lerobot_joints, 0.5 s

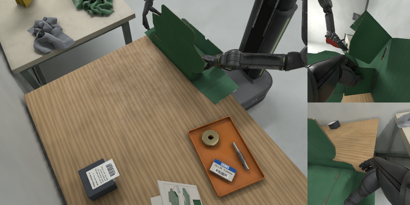R joints 40 58 -57 84 103 -45 24, 522 -247 864, -25 72 -65, 94 2 -34, 81, tips 12 -11 103, 18 89 104, 3 90 105, -11 90 102, -24 88 86. L joints 37 52 -66 103 79 -26 -74, 492 123 829, 55 -13 -82, 8 99 -10, 0, tips 13 -36 104, 17 -45 105, 3 -44 105, -11 -42 102, -23 -49 91. Torso joints 754. Base. Camera 1034 694 1872, -21 -45 -87, -85 52 -6
{"right_j1.pos": 39.8, "right_j2.pos": 58.5, "right_j3.pos": -56.7, "right_j4.pos": 84.3, "right_j5.pos": 102.5, "right_j6.pos": -44.9, "right_j7.pos": 24.5, "right_grip.pos": 100, "right_thumb_x.pos": 12.2, "right_thumb_y.pos": -11.1, "right_thumb_z.pos": 102.9, "right_index_x.pos": 17.5, "right_index_y.pos": 89.5, "right_index_z.pos": 104.0, "right_middle_x.pos": 3.1, "right_middle_y.pos": 89.8, "right_middle_z.pos": 104.8, "right_ring_x.pos": -10.5, "right_ring_y.pos": 90.2, "right_ring_z.pos": 102.1, "right_little_x.pos": -23.7, "right_little_y.pos": 87.9, "right_little_z.pos": 85.7, "left_j1.pos": 36.8, "left_j2.pos": 51.8, "left_j3.pos": -66.3, "left_j4.pos": 102.7, "left_j5.pos": 79.1, "left_j6.pos": -26.3, "left_j7.pos": -73.5, "left_grip.pos": 0, "left_thumb_x.pos": 12.5, "left_thumb_y.pos": -35.7, "left_thumb_z.pos": 103.5, "left_index_x.pos": 17.4, "left_index_y.pos": -45.4, "left_index_z.pos": 105.4, "left_middle_x.pos": 3.3, "left_middle_y.pos": -43.7, "left_middle_z.pos": 104.5, "left_ring_x.pos": -10.9, "left_ring_y.pos": -41.7, "left_ring_z.pos": 101.7, "left_little_x.pos": -23.2, "left_little_y.pos": -49.3, "left_little_z.pos": 91.1, "t1.pos": 753.6, "forward.pos": 0.0, "left.pos": 0.0, "turn_left.pos": 0.0}

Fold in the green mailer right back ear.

{"right_j1.pos": 40.5, "right_j2.pos": 57.5, "right_j3.pos": -57.2, "right_j4.pos": 83.2, "right_j5.pos": 101.3, "right_j6.pos": -44.7, "right_j7.pos": 26.2, "right_grip.pos": 100, "right_thumb_x.pos": 12.3, "right_thumb_y.pos": -11.0, "right_thumb_z.pos": 102.9, "right_index_x.pos": 17.8, "right_index_y.pos": 89.0, "right_index_z.pos": 104.3, "right_middle_x.pos": 3.1, "right_middle_y.pos": 89.9, "right_middle_z.pos": 104.8, "right_ring_x.pos": -10.6, "right_ring_y.pos": 89.9, "right_ring_z.pos": 102.2, "right_little_x.pos": -23.7, "right_little_y.pos": 87.8, "right_little_z.pos": 85.8, "left_j1.pos": 36.6, "left_j2.pos": 51.5, "left_j3.pos": -66.6, "left_j4.pos": 102.0, "left_j5.pos": 79.8, "left_j6.pos": -26.3, "left_j7.pos": -74.4, "left_grip.pos": 0, "left_thumb_x.pos": 18.4, "left_thumb_y.pos": -66.8, "left_thumb_z.pos": 85.5, "left_index_x.pos": 15.4, "left_index_y.pos": -18.4, "left_index_z.pos": 88.4, "left_middle_x.pos": 4.2, "left_middle_y.pos": -33.6, "left_middle_z.pos": 98.5, "left_ring_x.pos": -9.6, "left_ring_y.pos": -36.1, "left_ring_z.pos": 99.0, "left_little_x.pos": -23.0, "left_little_y.pos": -49.3, "left_little_z.pos": 91.1, "t1.pos": 753.1, "forward.pos": 0.2, "left.pos": 0.0, "turn_left.pos": 0.0}
